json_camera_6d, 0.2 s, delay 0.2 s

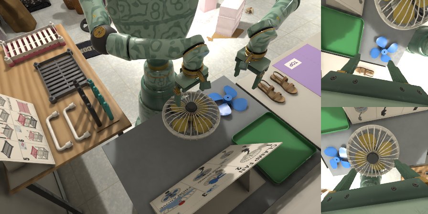R 112 -44 806, 6 61 79, -79 51 -33, 110. L 338 -109 850, 7 60 80, -59 -62 52, 79. Base. Camera 875, -7 -60 -79
{"right": {"position": [0.112, -0.044, 0.806], "rotation": [0.609, 0.606, -0.512, -0.791, 0.514, -0.332], "gripper": 0.110}, "left": {"position": [0.338, -0.109, 0.850], "rotation": [-0.802, 0.508, -0.314, -0.593, -0.615, 0.519], "gripper": 0.079}, "base": [0.000, 0.000, 0.000]}

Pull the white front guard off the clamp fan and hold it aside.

{"right": {"position": [0.112, -0.044, 0.806], "rotation": [0.609, 0.607, -0.511, -0.791, 0.513, -0.333], "gripper": 0.110}, "left": {"position": [0.338, -0.110, 0.849], "rotation": [-0.802, 0.508, -0.315, -0.594, -0.615, 0.518], "gripper": 0.079}, "base": [0.000, 0.000, 0.000]}
